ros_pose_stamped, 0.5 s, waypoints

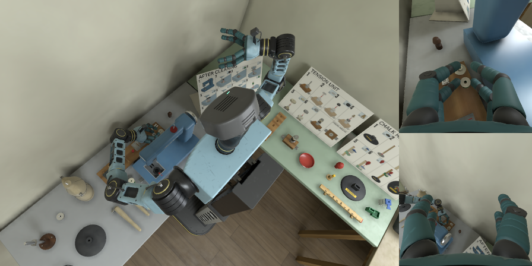R 304 -266 614, 78 56 -28, 61 -79 10, 112, tips 19 -66 131, 19 66 131, -19 66 131, -19 -66 131. L 416 15 65, -28 -77 -58, -94 34 0, 16, tips 19 16 131, 19 -16 131, -19 -17 132, -19 17 132. Base. Camera -2 308 1290, 18 -35 -92, -73 -68 12
right_pose: {position: {x: 0.3039, y: -0.2661, z: 0.6140}, orientation: {x: -0.748, y: -0.284, z: -0.579, w: 0.156}}
right_gripper: {position: 0.1117}
right_thumb: {thumb_x: 0.0186, thumb_y: -0.0659, thumb_z: 0.1312}
right_index: {index_x: 0.0186, index_y: 0.0657, index_z: 0.1312}
right_middle: {middle_x: -0.0186, middle_y: 0.0657, middle_z: 0.1312}
right_ring: {ring_x: -0.0186, ring_y: -0.0657, ring_z: 0.1312}
left_pose: {position: {x: 0.4165, y: 0.0149, z: 0.0652}, orientation: {x: 0.509, y: -0.728, z: 0.262, w: 0.377}}
left_gripper: {position: 0.0157}
left_thumb: {thumb_x: 0.0186, thumb_y: 0.0159, thumb_z: 0.1311}
left_index: {index_x: 0.0186, index_y: -0.0159, index_z: 0.1309}
left_middle: {middle_x: -0.0186, middle_y: -0.0169, middle_z: 0.1318}
left_ring: {ring_x: -0.0186, ring_y: 0.0169, ring_z: 0.1316}
base: {forward: 0.0000, left: 0.0000, turn_left: 0.000}

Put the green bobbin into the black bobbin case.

right_pose: {position: {x: 0.3040, y: -0.2665, z: 0.6139}, orientation: {x: -0.748, y: -0.285, z: -0.579, w: 0.156}}
left_pose: {position: {x: 0.4218, y: 0.0403, z: 0.0743}, orientation: {x: 0.534, y: -0.715, z: 0.269, w: 0.362}}
left_gripper: {position: 0.0137}
left_thumb: {thumb_x: 0.0186, thumb_y: 0.0148, thumb_z: 0.1311}
left_index: {index_x: 0.0186, index_y: -0.0158, index_z: 0.1315}
left_middle: {middle_x: -0.0186, middle_y: -0.0143, middle_z: 0.1315}
left_ring: {ring_x: -0.0186, ring_y: 0.0144, ring_z: 0.1312}
